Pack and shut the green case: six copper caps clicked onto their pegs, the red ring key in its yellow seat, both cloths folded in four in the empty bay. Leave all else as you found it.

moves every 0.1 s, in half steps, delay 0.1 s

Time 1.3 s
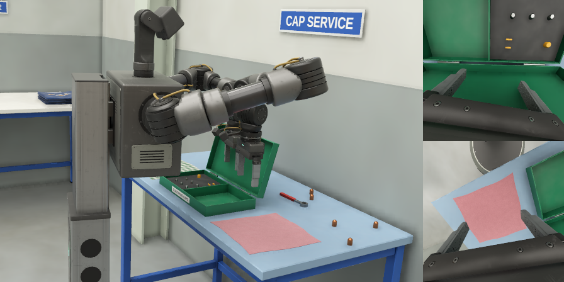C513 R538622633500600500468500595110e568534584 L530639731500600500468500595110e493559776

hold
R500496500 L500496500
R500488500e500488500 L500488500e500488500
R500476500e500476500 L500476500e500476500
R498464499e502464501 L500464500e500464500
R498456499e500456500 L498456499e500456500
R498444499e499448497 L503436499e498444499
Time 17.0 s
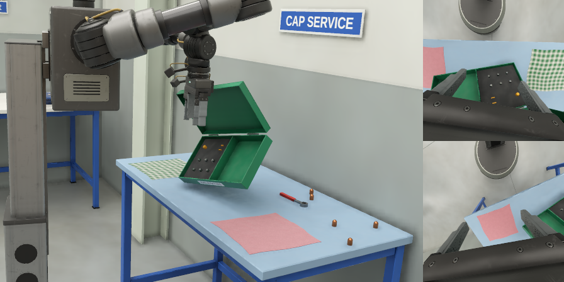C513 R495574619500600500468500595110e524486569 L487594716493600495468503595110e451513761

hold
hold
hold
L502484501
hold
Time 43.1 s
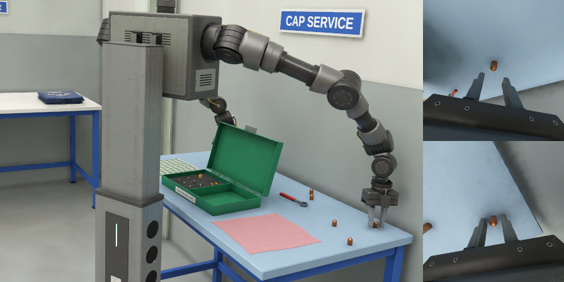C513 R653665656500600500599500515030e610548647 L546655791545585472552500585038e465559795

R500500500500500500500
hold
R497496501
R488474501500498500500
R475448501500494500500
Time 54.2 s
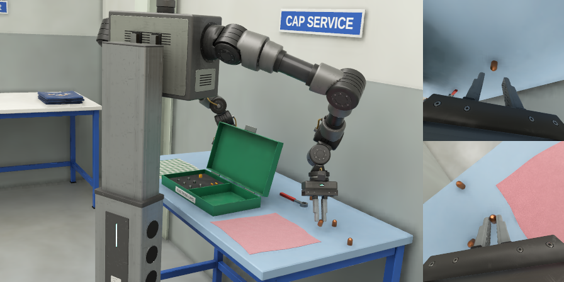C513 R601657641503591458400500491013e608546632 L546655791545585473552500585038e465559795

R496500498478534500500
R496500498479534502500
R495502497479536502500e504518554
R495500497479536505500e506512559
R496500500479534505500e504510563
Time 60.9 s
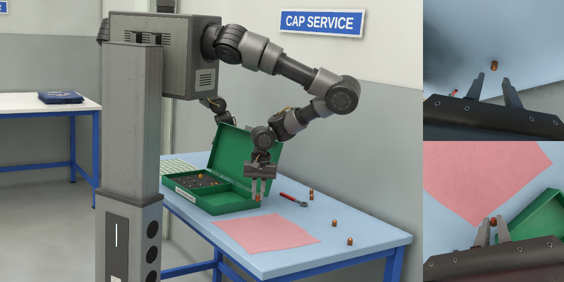C513 R548649667500600504400500502015e608553644 L546655791545585473552500585038e465559795

R432498593496468500500e426562759
R433496591495468497500e395530766
R431494591494468495500
R432492589492468494500
R428490587488470494500e374460671
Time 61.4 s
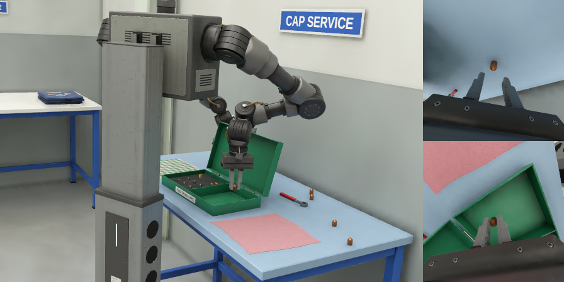C513 R529648690498600502403499474015e590565703 L546655791545585472552500585038e464559795

R427490586488470494500e380450643
R427492586486470493500e388456609
R426494583486470493500e395464583
R427498582484470492500e394464571
R429504578485472490500e394474558
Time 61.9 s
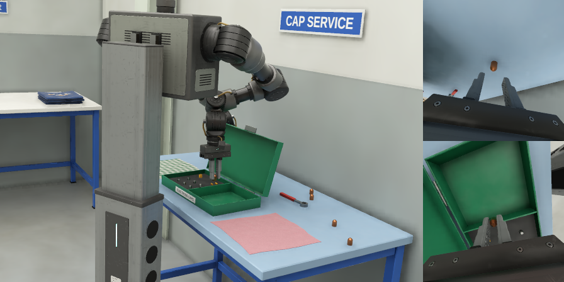C513 R512646711505600492414500450015e561556736 L546655791545585472552500585038e465559795

R441516567490480493500e415492535
R457524550495490497500
R476518528
hold
R500500500
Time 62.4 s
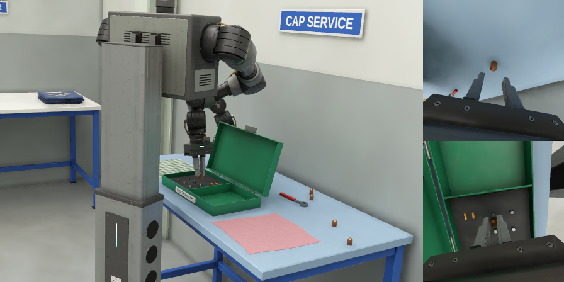C513 R498650726512598484422500438015e543554744 L545655791545585472552500585038e464559795

hold
hold
R505516494
R511530488
R510534489
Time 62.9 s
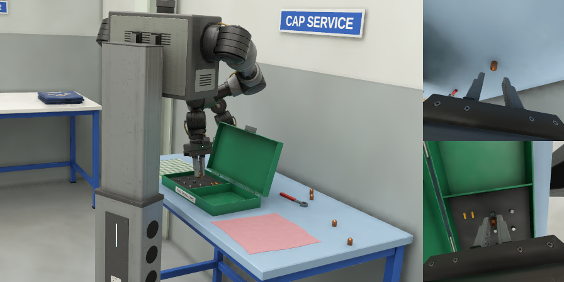C513 R499651726511598485422500438015e543555743 L546655791545585472552500585038e464559795

R505528494
R501524498
R500520500
R500518500
R500514500
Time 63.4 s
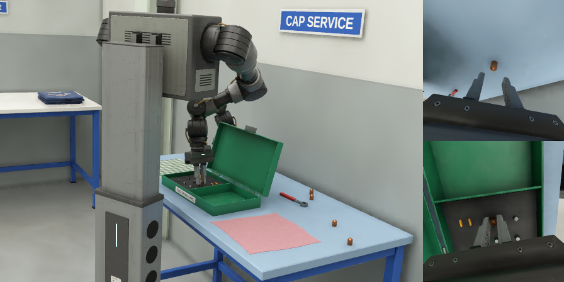C513 R500658724511598485422500438015e544560741 L546655791545585472552500585038e464559795

R498512499
R498510499
R498502499500500500500
R498496499
R498494499
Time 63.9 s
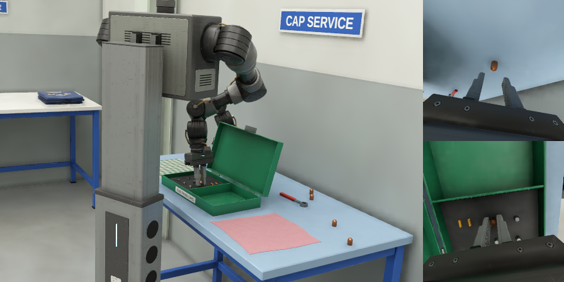C513 R500659724512598485422500438015e544560741 L546655791545585472552500585038e464559795

hold
hold
R498496499 L498516495500500500492
R498500499 L500534491
L500544491
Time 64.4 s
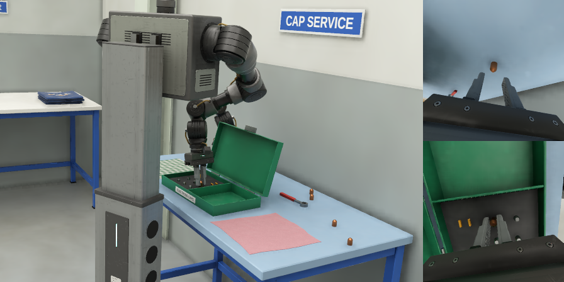C513 R500659724512598485422500438015e544560741 L546657791545585472552500585038e465560794

L500538496
L499522497
L498508499
hold
R498500499500500500515 L499500502500500500470
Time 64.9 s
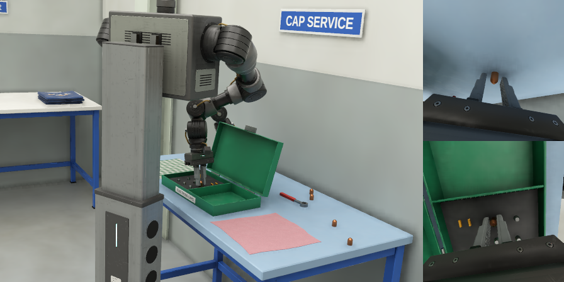C513 R500659724512598485422500438015e543560741 L546663790545585472552500585030e468565788

L500500500
hold
hold
R503496499 L498496499
R510474489502502501500 L490474502500506500500
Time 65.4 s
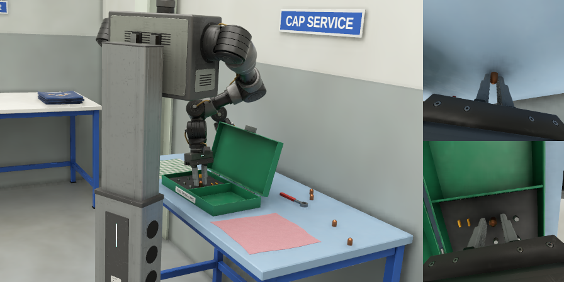C513 R500659724512598485422500438030e543560741 L546663790545585472552500585015e468565788

R521450477504504502500 L477450506502514501500
R541444456506506505500e558466496 L442446513502524501500
R559458433508510506508 L410462514499532502500
R573476418508512506500 L387482510499536502500
R580488415510512507500 L379494499499538502500
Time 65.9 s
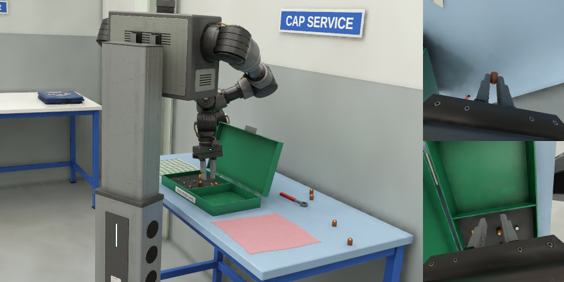C513 R509649714508599489419500442037e554555739 L533654792539586466566499575015e458557801

R582498414508512506500 L379496483499536502500e430468549
R582504414509512505500 L383492469499536502500
R584508415507512504500e619524381 L389488450499536502500
R585508418507512504500e634522339 L397484434500536500500
R587510419507510504500 L409480420500536500500
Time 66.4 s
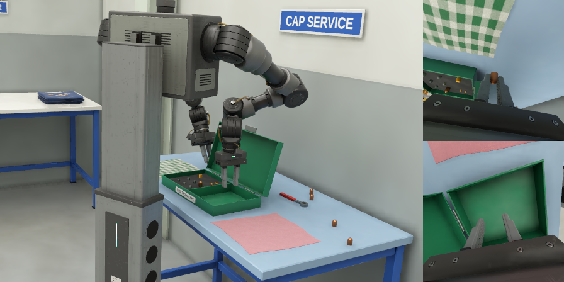C513 R529649693502600496413500451038e580560720 L504652785526586456586500552015e441549813

R587510419507510504500 L420478410499536502500
R588510421505512503500 L431478402497536501500
R588510424505512503500 L438480397497536501500e508488502
R590508425505512503500e532436244 L446482391497536501500e515502497
R594506427505510503500e506426283 L453486390497536501500e520520488
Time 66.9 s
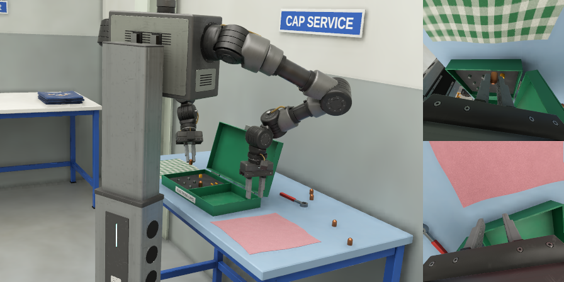C513 R551651674500600500409500460038e608555664 L486647762512586450597500523015e435544816

R596506428506510501500e492420332 L457496390497534501500
R595506429504512500500 L463510396497532501500
R595506429504512500500 L474530419497524501500
R596504430504512502500 L485540450498514499500
R595502429502510501500 L491532478e502536483
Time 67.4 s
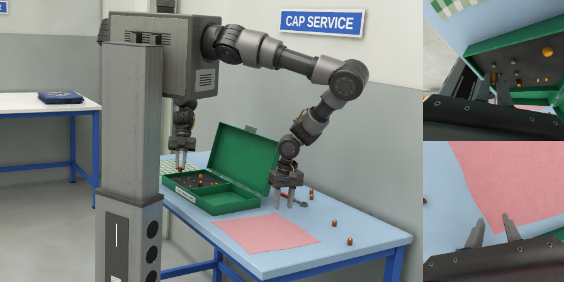C513 R574653655499600503405500469038e607537624 L477649738498585447600501498015e442552811

R595500429500510500500 Le495520493
R593498428498512499500 L499502502500500500500
R595496429498512499500
R597494428498512499500
R596494428498512499500
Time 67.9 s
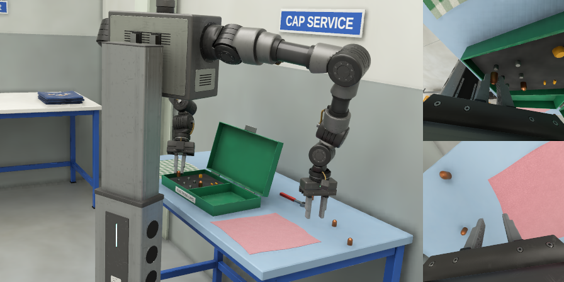C513 R598653637499600503403500478038e603526611 L477652737498585447600500497015e443556809

R596496428496510498500
R594500431496510498500
R575512446
R554520460498504499500
R530518477
